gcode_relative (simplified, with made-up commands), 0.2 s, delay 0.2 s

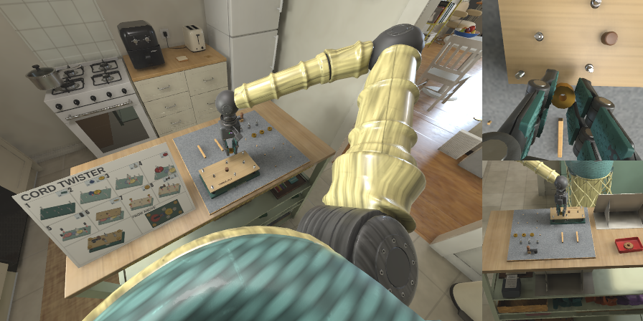R 589 -335 1022, 0 0 -100, 35 94 0, 23. Base. Head -36 50. Camera 113 -47 1594, 52 -38 -76, -59 -81 0

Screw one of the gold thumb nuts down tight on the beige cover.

G91 G1 X-24.1 Y41.0 Z1.0 A0.0 B0.0 C18.9 S1.2
